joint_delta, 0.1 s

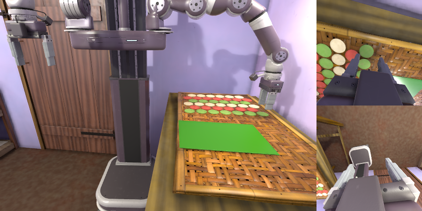R joints 7 14 25 121 0 19 -7, 347 -223 302, 0 0 -100, 0 -100 0, 94. L joints 78 93 -17 68 0 36 8, 170 691 93, 0 1 -100, 100 -7 0, 55. Torso joints 841. Base. Camera 924 198 377, -93 -1 -37, -2 100 1

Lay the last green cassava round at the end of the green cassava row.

R500500500500501500500500 L461429509587500478538534 B500500500
